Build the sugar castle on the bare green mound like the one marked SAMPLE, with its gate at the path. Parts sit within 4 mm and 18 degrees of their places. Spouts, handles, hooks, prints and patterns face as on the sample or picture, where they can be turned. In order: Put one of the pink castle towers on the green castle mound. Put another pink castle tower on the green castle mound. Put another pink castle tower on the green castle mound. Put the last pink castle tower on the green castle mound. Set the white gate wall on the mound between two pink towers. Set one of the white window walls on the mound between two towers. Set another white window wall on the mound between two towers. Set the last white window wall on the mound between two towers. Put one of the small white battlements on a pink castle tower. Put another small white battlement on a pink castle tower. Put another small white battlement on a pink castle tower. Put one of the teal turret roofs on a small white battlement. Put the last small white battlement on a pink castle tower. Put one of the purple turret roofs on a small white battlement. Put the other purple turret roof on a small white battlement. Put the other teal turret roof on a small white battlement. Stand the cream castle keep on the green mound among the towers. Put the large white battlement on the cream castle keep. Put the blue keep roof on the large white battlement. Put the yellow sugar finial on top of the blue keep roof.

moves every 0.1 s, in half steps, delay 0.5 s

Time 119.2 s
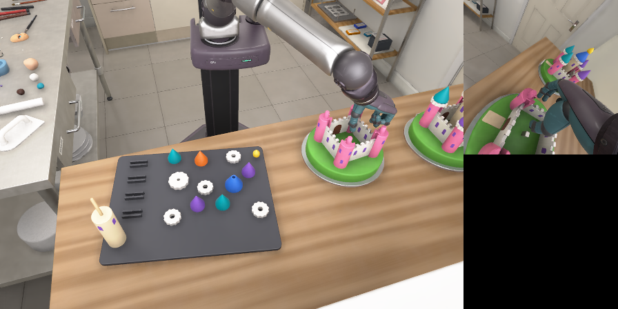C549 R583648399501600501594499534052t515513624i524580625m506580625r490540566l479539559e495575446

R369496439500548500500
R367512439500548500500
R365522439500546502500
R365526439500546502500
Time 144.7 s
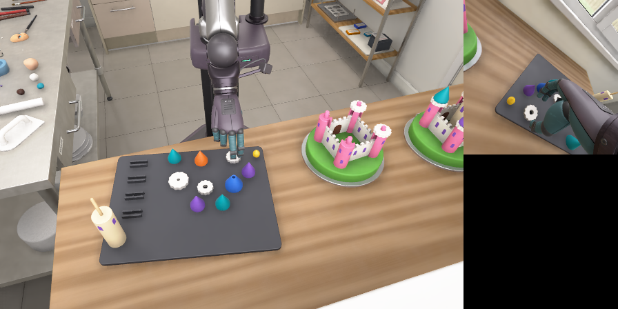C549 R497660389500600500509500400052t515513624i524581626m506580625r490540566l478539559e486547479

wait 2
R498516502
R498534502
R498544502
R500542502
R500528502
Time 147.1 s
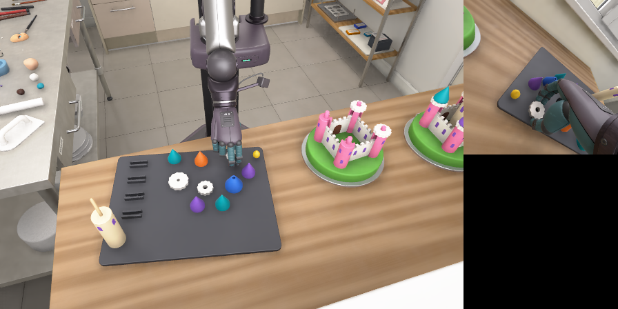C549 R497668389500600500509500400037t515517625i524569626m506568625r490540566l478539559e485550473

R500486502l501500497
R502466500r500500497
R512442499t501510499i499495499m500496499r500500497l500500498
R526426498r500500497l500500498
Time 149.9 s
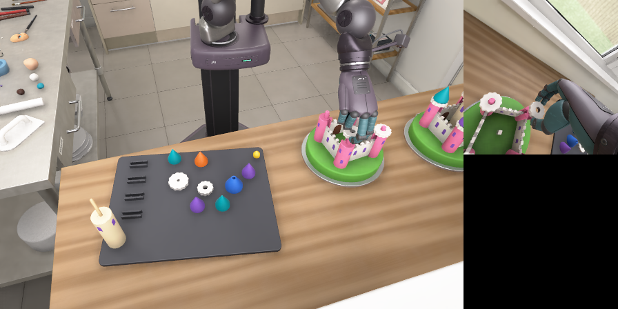C549 R565634377500600500509500400035t515518625i524568626m506568625r490542557l478541551e523556481

hold
R498502500
R498508498
R498516498
R498524500
R498528502
R498528502
R498522500
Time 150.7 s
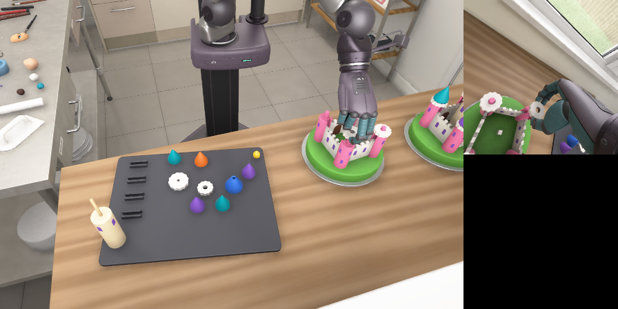C549 R565635376500600500509500400035t515518625i524568626m506568625r490542557l478541551e523556480

R498516500
R498510502
hold
Rt502511499
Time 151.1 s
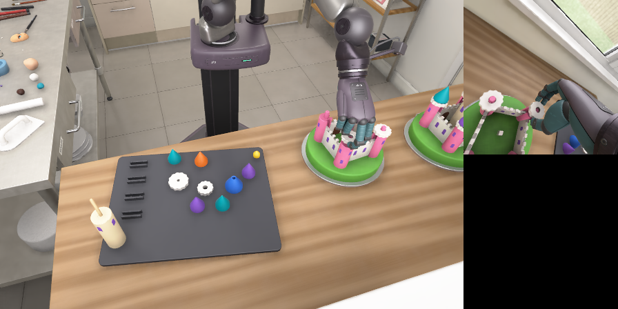C549 R566639376500600500509500400035t515518625i524568626m506568625r490542557l478541551e524557479

hold
Rt502512498m500495498r500501499
Rt502514497i499494498m500494498
Rt501507499i500497499m500497499
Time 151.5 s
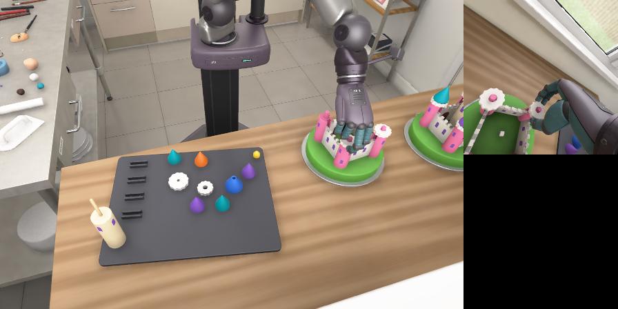C549 R566641376500600500509500400035t515518625i524568626m506568625r490542557l478541551e525558479

Rt499500500i500500501m500500501r500499500
Rt500498500i500502500m500502500
Rt500496500i500504500m500504500
Rt500491500i500513500m500512500r500499502l500499501
Rt500494500i500511500m500511500r500499504l501497503
Rt500499500m500507500r500499503l500499505
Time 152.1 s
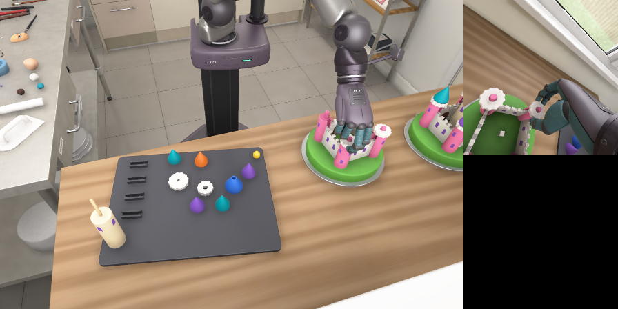C549 R566642376500600500509500400036t515517625i524569626m506568626r490542556l478541551e525558479

Ri500501500r500499506l500499504
R496488500t500503500l500500502
R494474500r500500504l501500502
R480466495r500500502
R455470487r500500502l500500502
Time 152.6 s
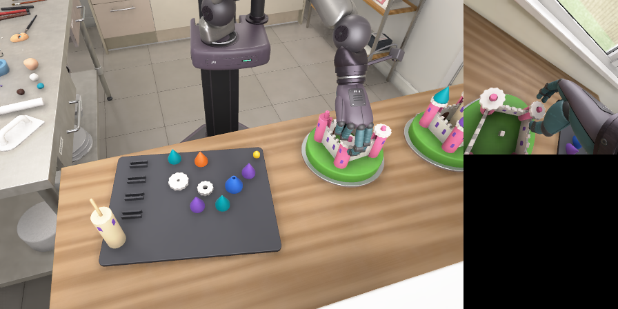C549 R566642376500600500509500400055t515510625i524580626m506580625r490541559l479539553e525558479

R424484477l500500502
R397500467
R381514462
R373520459
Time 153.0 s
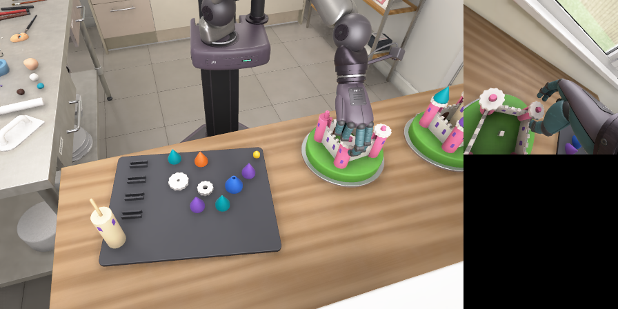C549 R565640376500600500509500400052t515513625i524580626m506580625r490540564l479539557e524557479

R371524459
R369524457
R369524457
R367526457
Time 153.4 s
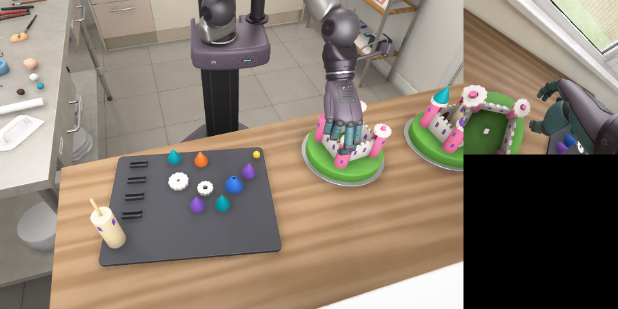C549 R554638372500600500509500400052t515513625i524580626m506580625r490540566l479539559e517555477

R367526459
R367526459
R371524459
R377524461
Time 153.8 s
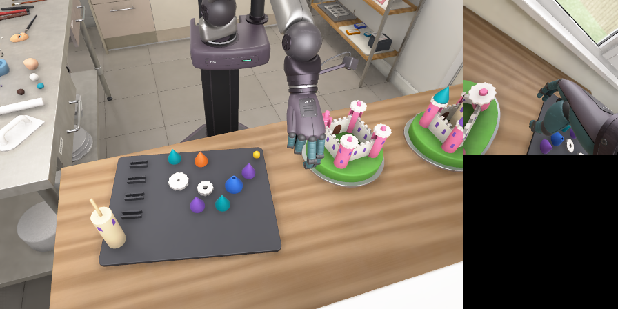C549 R533642365500600500509500400052t515513625i524580626m506580625r490540566l479539559e507554471

R387528464
R404530471
R426530477
R453528487
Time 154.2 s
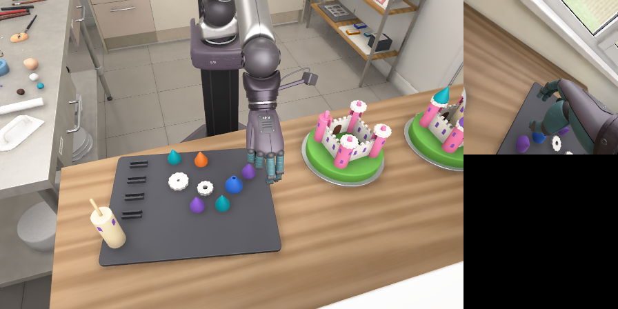C549 R512646359500600500509500400052t515513625i524580626m506580625r490540566l479539559e496556464

R473522494
R488514499
R494506500
hold
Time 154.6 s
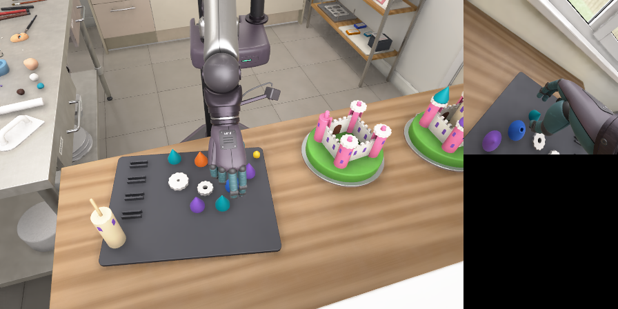C549 R494651353500600500510500400052t515513625i524580626m506580625r490540566l479539559e486560459

hold
hold
hold
R500498502
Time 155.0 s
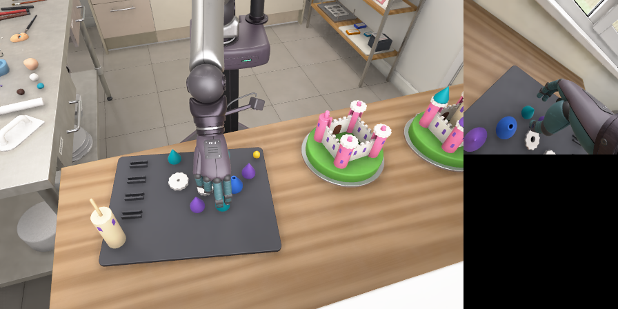C549 R490655352500600500509500400052t515513625i524580626m506580625r490540566l479539559e484561457

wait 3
R500516502i500499500
R500534500t500505499i500497499m500497499r500500499
R500556500t500503500m500497500r499500500
R498564500t500504500i500498500
R498560502t500499500i500500501m500501500
R498548502t500499500m500499500
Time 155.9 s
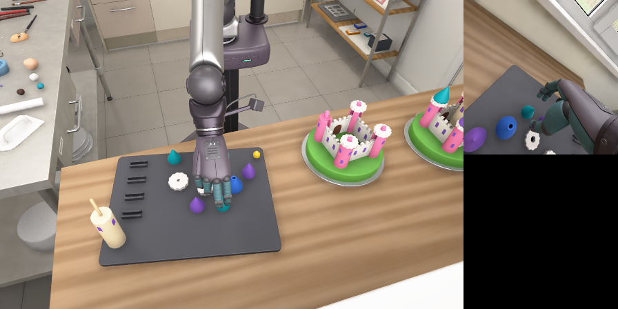C549 R490655351500600500509500400052t515513625i524580626m506580625r490540566l479539559e484561457

R498528502m500499500r501500500
R500514502i500500499m500499500
hold
hold
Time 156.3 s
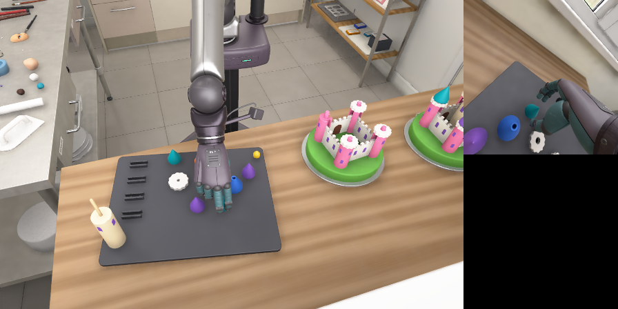C549 R490664351500600500510500400045t515517625i524577625m506578625r490540566l479539559e483565453

hold
Rt500505500i500496500m500495500
hold
Ri500496500m500495500
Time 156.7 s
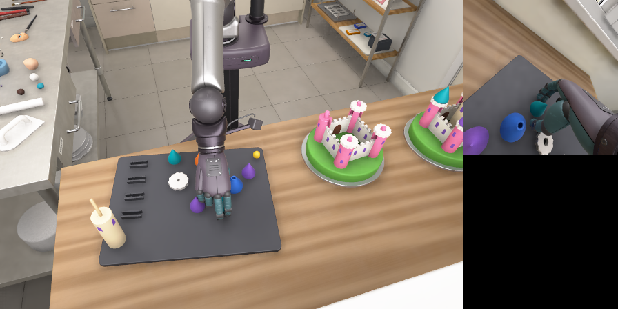C549 R490668351500600500509500400046t515516624i524577625m506577625r490540566l479539559e483567452

Rt500505500i500496500m500495500
Rt500505500i500496500m500495500
Rt500505500i500496500m500495500
Rt500506499i500496500m500495500
Rt500501500i500496501m500500499
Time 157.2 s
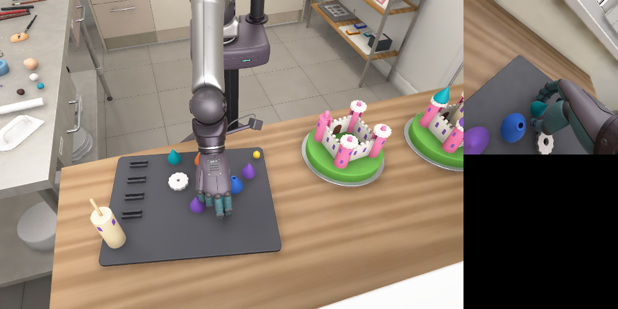C549 R490668351500600500509500400040t515519625i524574625m506573625r490540566l479539559e483567452

Ri500496501m500501500
Ri500495500
Rt500505499i500498499m500498500
Rt501510498i499497499m500496499r500500498l500500499
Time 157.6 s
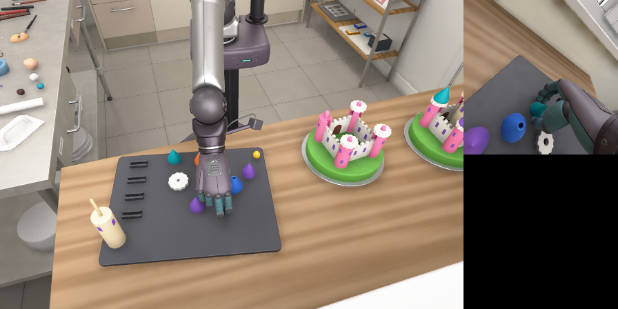C549 R490668351500600500509500400033t515521625i524569625m506568625r490540566l479539559e483567452

Rt501515497i499495498m500494498r500500497l501500497
hold
R498492502i499494498m500494498r500500497l501501497
R498476502r500500497
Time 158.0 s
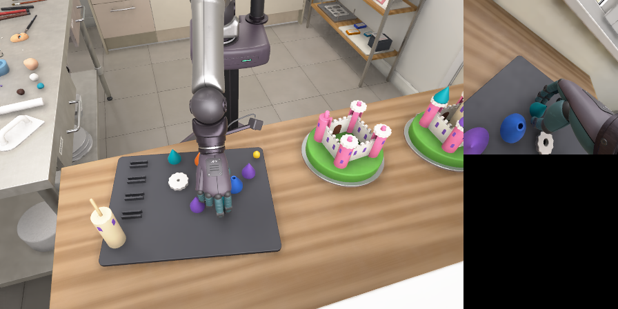C549 R490668351500600500509500400031t515521625i524566626m506568626r490540566l479539559e483567452

R504452506500498500500l500500498
R511428511500494500500r499500497l500500498
R528412522500490500500
R546402533500488500500t502513497r500501497l500501498
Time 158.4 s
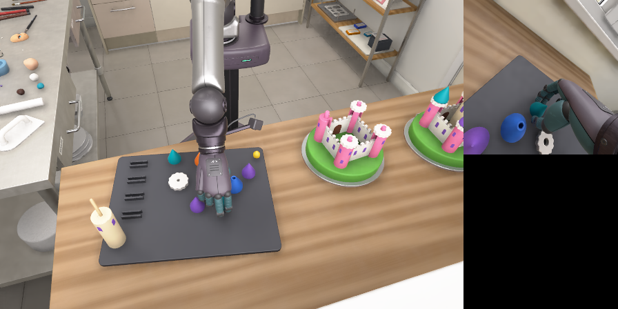C549 R490668351500600500509500400029t515523624i524566625m507567625r491540563l479539557e483567452

R570404547500488500500
R586414558500486500500
R599428567500486500500r500501499l500501499
R605442573500486500500
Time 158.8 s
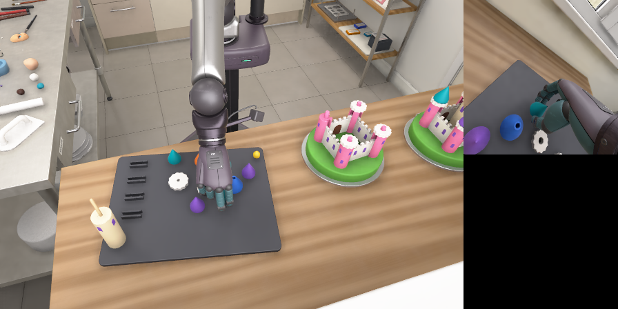C549 R491659352500600500512500401029t515523624i524566625m507567625r490540559l479540554e483562456

R612452576500486500500
R614462578500486500500r499501499l500500499
R616468578500486500500
R616472580500486500500
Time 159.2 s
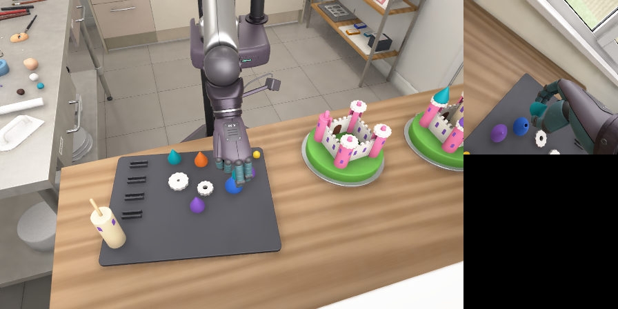C549 R504645360500600500519500402029t515523624i524566625m507567625r490541557l479541552e488554466

R616474580500486498500
R616474580502486498500
R616474580502484500500
R616474578502484500500
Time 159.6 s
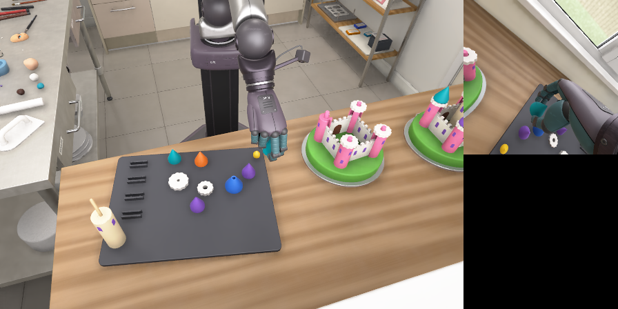C549 R523638372500600499527500404029t515523624i524566625m507567625r490542556l478542551e494549476

R616474578500486500500
R614474580500486500500
R614478580500486498500
R612482576500486498500
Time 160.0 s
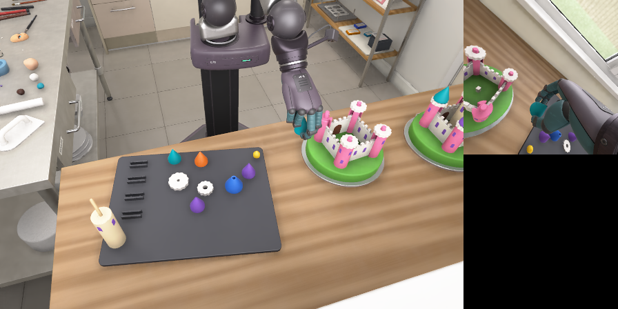C549 R542634384500600500534500406029t515523624i524566625m507567625r490542556l478542551e499546484

R601494569500488498500
R586506560500490500500
R563518546500492500500
R538526529500494500500
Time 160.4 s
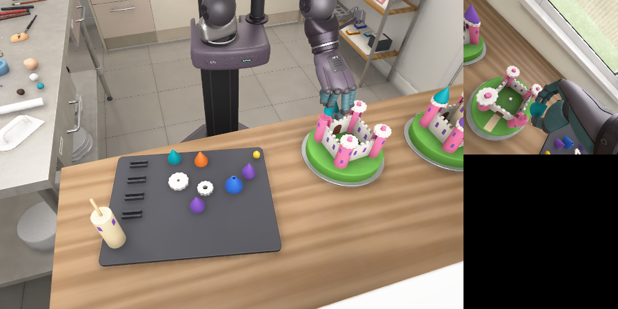C549 R561631397500600500542500409029t515523624i524566625m507567625r490542556l478542551e503545490

R519524517
hold
R500506504
hold
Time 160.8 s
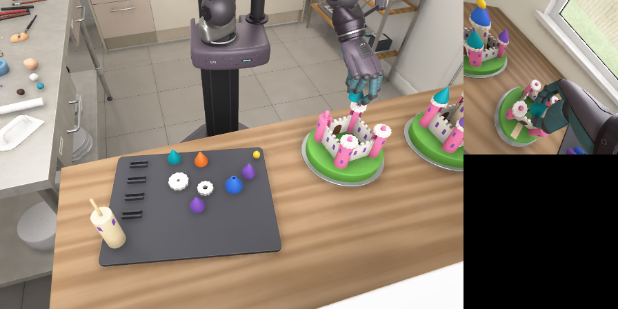C549 R577631406500600500547500412029t515523624i524566625m507567625r490542556l478542551e508545492

hold
hold
hold
Rt500512498r500501499
